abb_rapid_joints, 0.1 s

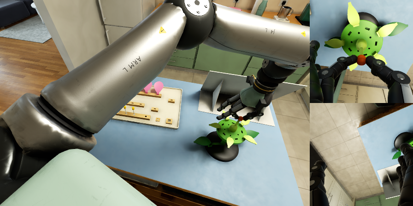R joints -11 146 20 103 -73 52 37, 463 -377 481, 0 0 -100, 0 100 0, 126, tips 0 -75 145, 23 74 147, 0 74 147, -23 74 147. L joints 110 -8 -120 62 -72 34 -89, 598 -39 247, -2 2 -100, 37 -93 -2, 13, tips 0 16 145, 23 -78 145, 0 -14 146, -23 -84 143. Torso joints 851. Base. Head 34 48. Camera 121 41 716, 56 37 -74, 55 -83 0
T_ROB_R: MoveAbsJ [-11.3,146.0,19.6,102.7,-72.9,52.4,37.3], vmax, fine, tool0;
T_ROB_R: g_MoveTo 126.1;
T_ROB_R: Set_thumb [0.0,-75.3,145.1];
T_ROB_R: Set_index [23.0,73.6,146.7];
T_ROB_R: Set_middle [0.0,73.6,146.7];
T_ROB_R: Set_ring [-23.0,73.6,146.7];
T_ROB_L: MoveAbsJ [110.5,-7.6,-120.0,61.8,-71.6,33.6,-89.4], vmax, fine, tool0;
T_ROB_L: g_MoveTo 12.6;
T_ROB_L: Set_thumb [0.0,16.3,144.6];
T_ROB_L: Set_index [23.0,-77.9,145.4];
T_ROB_L: Set_middle [0.0,-14.0,146.3];
T_ROB_L: Set_ring [-23.0,-83.7,143.3];
Set_torso [851.0];
Set_base [0.0,0.0,0.0];
Set_head [33.5,47.8];

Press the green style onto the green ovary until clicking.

T_ROB_R: MoveAbsJ [-11.3,146.0,19.6,102.6,-72.9,52.4,37.2], vmax, fine, tool0;
T_ROB_L: MoveAbsJ [110.3,-7.7,-120.0,61.9,-71.5,33.5,-89.3], vmax, fine, tool0;
T_ROB_L: g_MoveTo 0.1;
T_ROB_L: Set_thumb [0.0,8.2,141.6];
T_ROB_L: Set_index [23.0,-77.9,144.4];
T_ROB_L: Set_middle [0.0,-1.0,141.3];
T_ROB_L: Set_ring [-23.0,-88.5,139.4];
Set_head [33.6,47.7];
